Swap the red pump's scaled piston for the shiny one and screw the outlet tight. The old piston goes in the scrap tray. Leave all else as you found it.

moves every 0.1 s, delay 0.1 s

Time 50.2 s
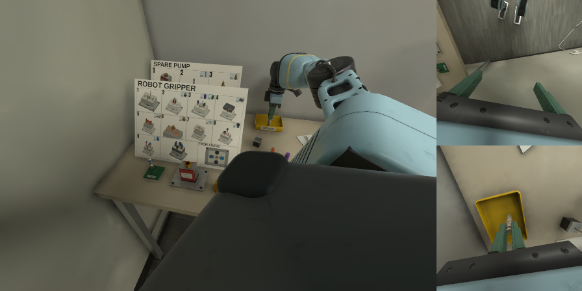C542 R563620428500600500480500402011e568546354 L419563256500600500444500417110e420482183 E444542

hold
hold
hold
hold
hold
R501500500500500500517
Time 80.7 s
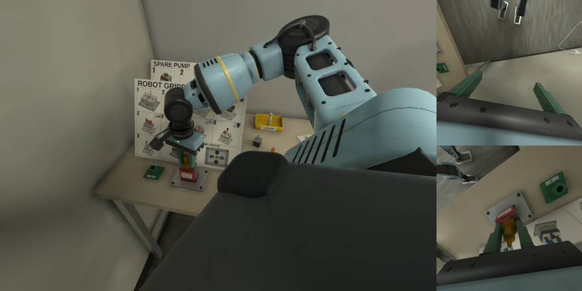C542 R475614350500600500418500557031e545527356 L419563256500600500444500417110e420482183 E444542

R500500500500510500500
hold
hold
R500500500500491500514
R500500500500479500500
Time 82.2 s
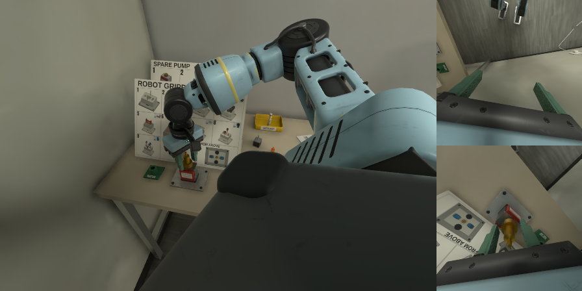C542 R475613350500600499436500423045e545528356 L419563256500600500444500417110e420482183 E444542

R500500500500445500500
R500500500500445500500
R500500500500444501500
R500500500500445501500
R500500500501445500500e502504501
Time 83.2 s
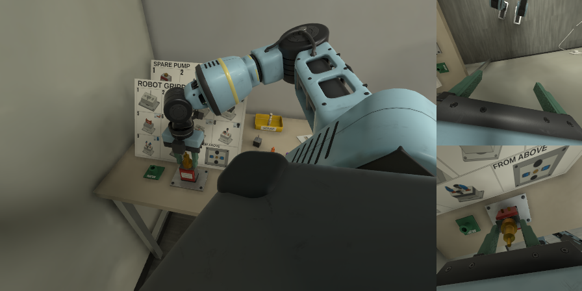C542 R475613350501600499599499483045e546530356 L419563256500600500444500417110e420482183 E444542

R500500500500445501500
R501500500500445500500
R500500500500444500500
R500500500500448500500
R500500500500468501500
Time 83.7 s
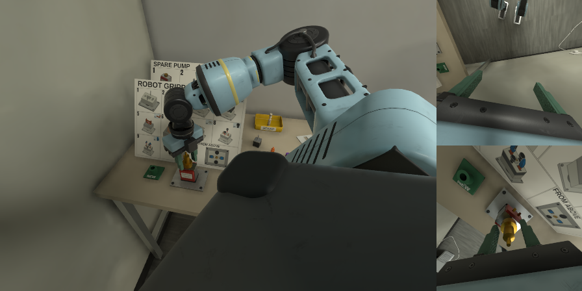C542 R475613350501600499564500577045e546531357 L419563256500600500444500417110e420482183 E444542

hold
R500500500500499500500
hold
R500500500500501500481
R500500500500503500500
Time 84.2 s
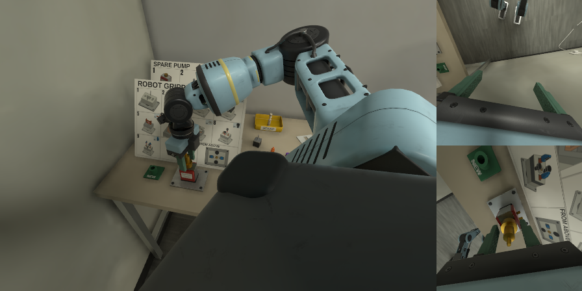C542 R475613350500600499540501592045e546531357 L419563256500600500444500417110e420482183 E444542

R500500500500508500500
R500500500500526500500e501504501
R500500500500543500500
R500500500500551500500
R500500501500552499500
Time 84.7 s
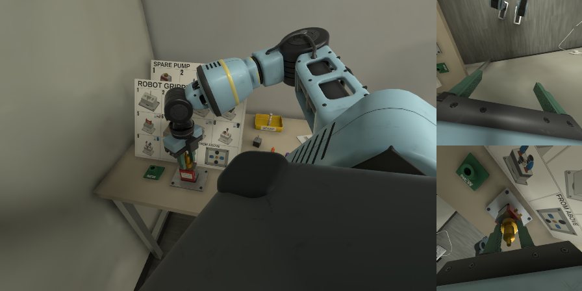C542 R475613350500600499571501571032e547532357 L419563256500600500444500417110e420482183 E444542

R500500501500552499500
R500500501500552500500e500500500
R500500501500553500500
R500500501500553499500
R501501501500552499500
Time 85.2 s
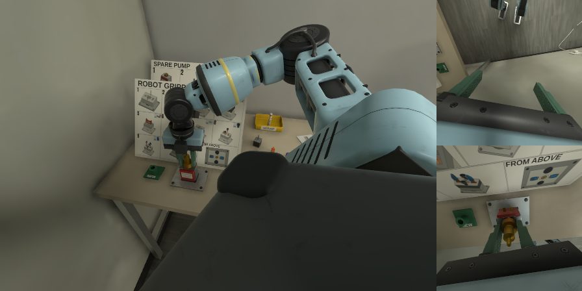C542 R475613350500600499598500480032e546530356 L419563256500600500444500417110e421482183 E444542

R501501501500552500500e500500500
R501501501500552500500
R501501501499552499500
R501501501499552499500e498500500
R501501501500553499500
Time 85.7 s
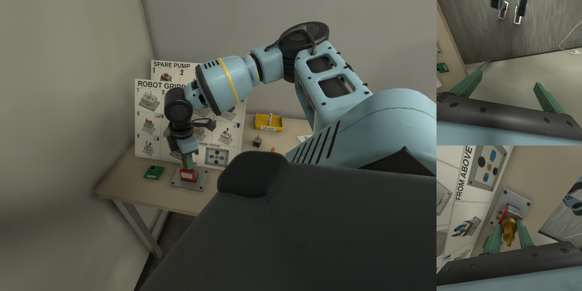C542 R475614350500600499537500407032e545529356 L419563256500600500444500417110e420482183 E444542

R501501501500553500500
R501501501500552500500e501500500
R501501501499552500500
R501501500499553500500
R501501500500552499500
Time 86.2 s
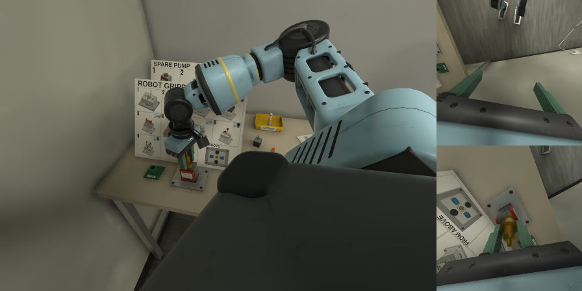C542 R475613350500600500443500418032e546529356 L420563255500600500444500417110e421482183 E444542

R501501500500552499500e499499500
R501501500499552500500
R501501500499553500500
R500501500500553499500
R500501501500552499500e499499500
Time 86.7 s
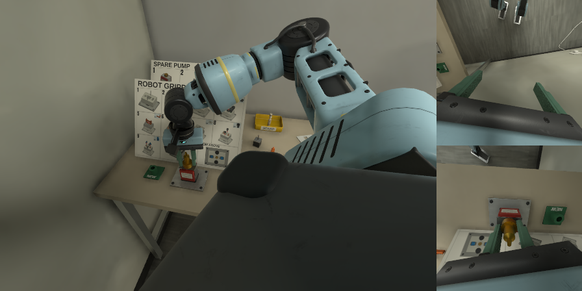C542 R475614350500600499400500502032e545528356 L419563256500600500444500417110e420482183 E444542

R500501501500552500500
R500501501500549500500
R500501501500530500500
R500501501500511500500
hold
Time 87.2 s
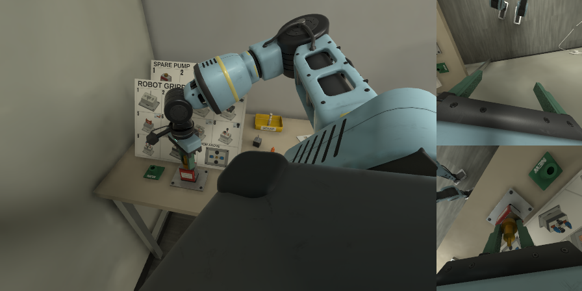C542 R475614350500600500436500577032e544527356 L419563256500600500444500417110e420482183 E444542

hold
R500501501500490500514
R500501501500478500500
R500501501500465500500e502504501
R499500500500454500500
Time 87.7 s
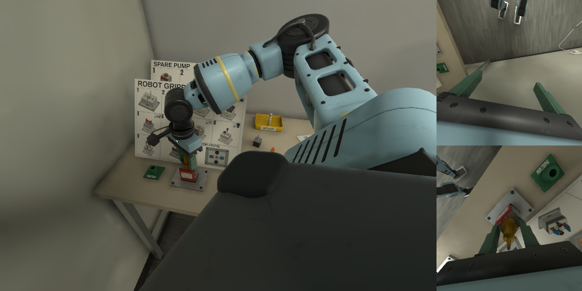C542 R475614350500600500426501568046e544527356 L419563256500600500444500417110e420482183 E444542

R499499499500450500500
R500499499500449500500
R500500500500449500500
R500500500500449500500e502504501
R500500500500449500500
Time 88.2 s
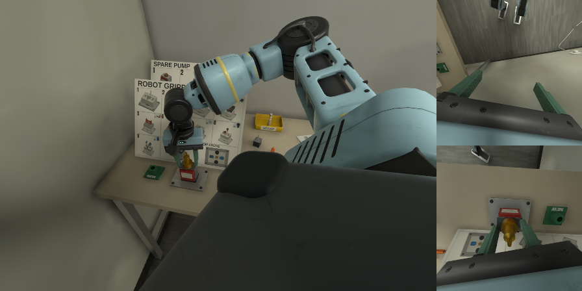C542 R475614350500600499402500483046e545528356 L419563256500600500444500417110e421482183 E444542

R500500500500449500500
R500500500500449501500
R500500500500449501500
R500500500500448500500e501504501
R500500500501448500500
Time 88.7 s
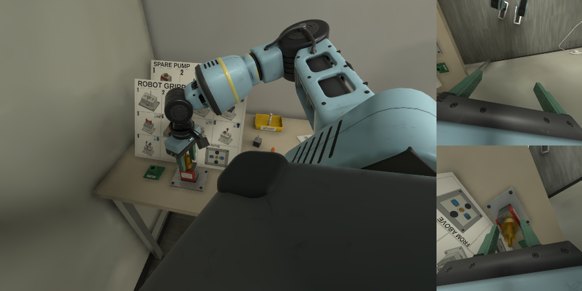C542 R475614350500600499458499409046e545529356 L419563256500600500444500417110e420482183 E444542

R500500500501449500500
R500500500500449500500
R500500500500449500500e502504501
R500500500500449500500
R500500500500449500500
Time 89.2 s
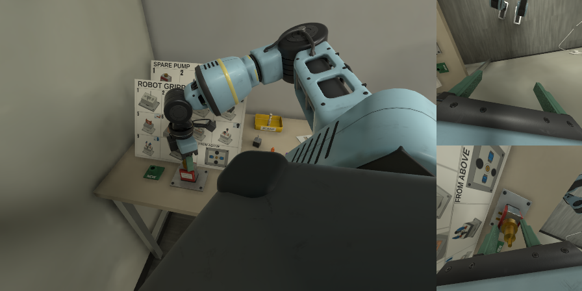C542 R475614350500600499552499414046e546531357 L419563256500600500444500417110e420482183 E444542

R499500500500449500500
R500500500500449500500
R500500500500449501500
R500500500500449501500e503504501
R500500500501449500500
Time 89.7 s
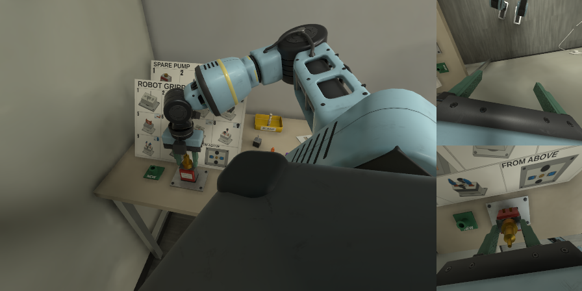C542 R475614350500600499600500494046e546531357 L419563256500600500444500417110e420482183 E444542

R500500500501449500500
R500499500500449500500
R500500500500449500500e503503501
R500500500500452501500
R500500500500470500500
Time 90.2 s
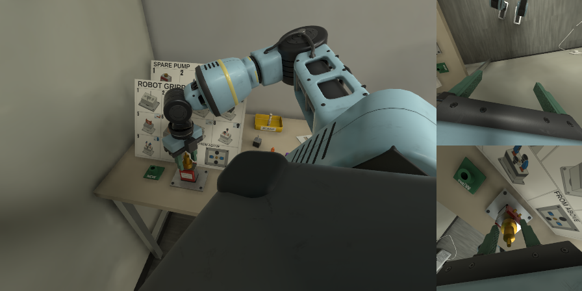C542 R475614350501600500562500578046e546532357 L419563256500600500444500417110e420482183 E444542

R500500500500490500500
hold
hold
R500500501500503500481
R500500501500509500500
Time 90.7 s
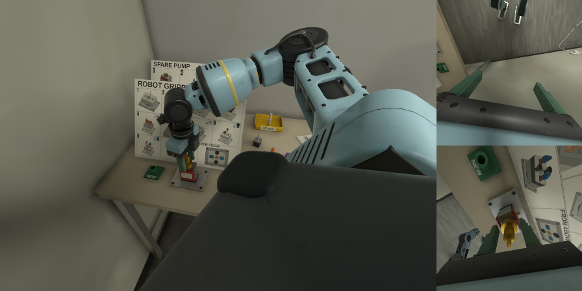C542 R475614350500600499539500592046e546532357 L419563256500600500444500417110e420482183 E444542

R500500500500526500500
R500500501500543500500
R500500501500551500500e500500500
R500500501500552499500
R500500501500552500500
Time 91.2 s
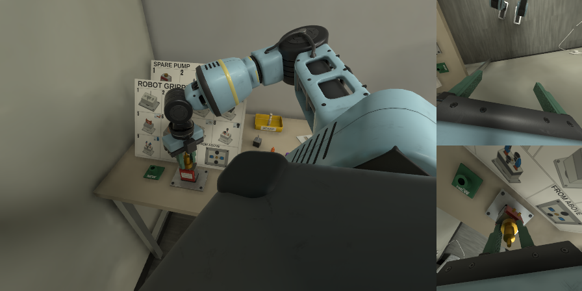C542 R475614350500600500583500556032e546531357 L419563256500600500444500417110e420482183 E444542

R500500500500552500500
R500500500500552500500e499500500
R500500500500552500500
R500500501499553500500
R500500501499552500500e500500500
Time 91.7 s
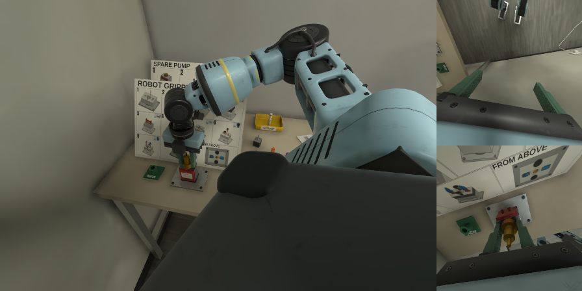C542 R475614350500600500593500462032e546530356 L419563256500600500444500417110e421482183 E444542

R500500501500552499500
R500500501500552499500
R500500501499553500500e500500500
R500500501499553500500
R500500501500552500500
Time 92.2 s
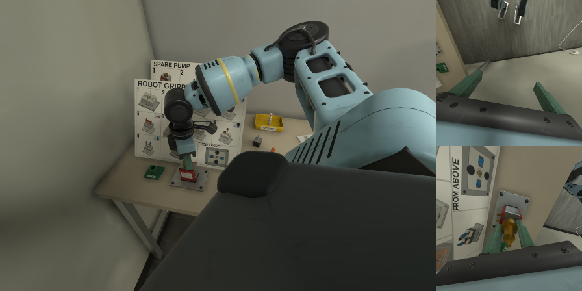C542 R475614350500600500519500402032e546530356 L419563256500600500444500417110e421482183 E444542

R500500501500552499500
R500501501499553500500e499501500
R500501501500552500500
R500501501500552500500
R500501501500553500500e501499500
